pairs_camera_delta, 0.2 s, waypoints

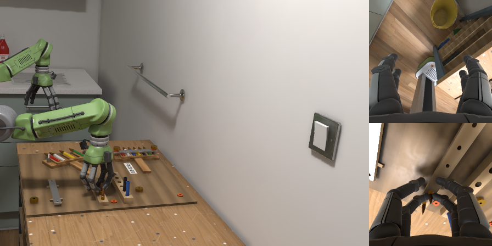R -287 210 1570, -9 96 27, 63 -15 76, 20, tips 18 -18 146, 18 18 147, -18 10 144, -18 -10 144. L -647 -82 2167, -9 96 27, 89 20 -40, 126, tips 18 74 147, 18 -74 147, -18 -74 147, -18 74 147. Base. Camera 701, 9 -96 -27

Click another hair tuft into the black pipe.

R: position x=+3 y=-21 z=-7 grip=+1 thumb thumb_x=+0 thumb_y=-1 thumb_z=+0 middle middle_x=+0 middle_y=-20 middle_z=-11 ring ring_x=+0 ring_y=+20 ring_z=-11 | L: position x=+0 y=+0 z=+0 | base forward=+0 left=+0 turn_left=+0.0
